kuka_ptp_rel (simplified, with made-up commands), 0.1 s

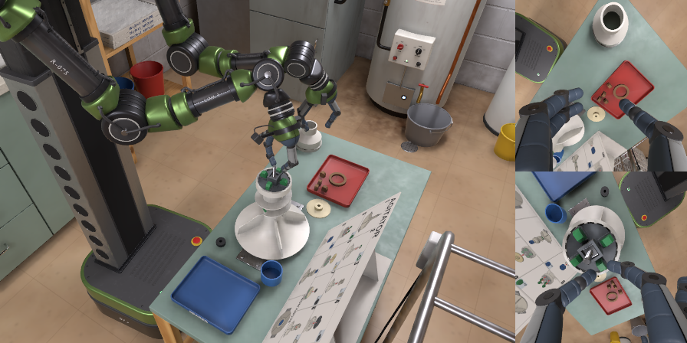R joints -33 21 88 -36 -91 -122, 562 21 997, -2 -1 -100, -85 53 1, 58, tips 0 -15 145, 12 17 146, -12 104 128. L joints 3 9 96 -17 -69 -153, 579 278 943, 0 0 -100, 88 48 0, 51, tips 0 34 146, 12 -33 146, -12 -33 146. Torso joints 736. Base. Camera 814 -680 1722, -29 64 -71, 91 41 0

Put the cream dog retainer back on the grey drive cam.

R: GRIP(58.9)
L: GRIP(50.8)
